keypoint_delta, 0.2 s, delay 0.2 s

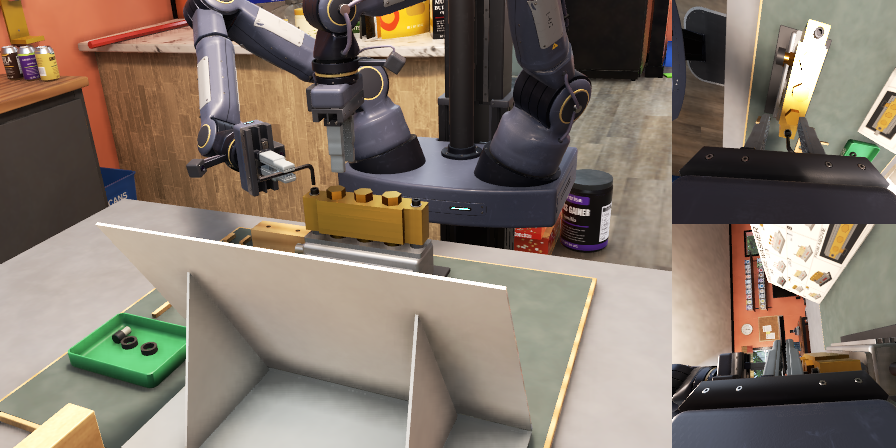R -102 342 968, 56 0 -83, 0 100 0, 6. L -15 334 988, 0 100 0, -30 0 -95, 40. Base. Camera 542, -3 41 91, 100 8 0

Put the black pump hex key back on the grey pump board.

R500500500499505499499494499 L496499504520500497482500503 B500500500
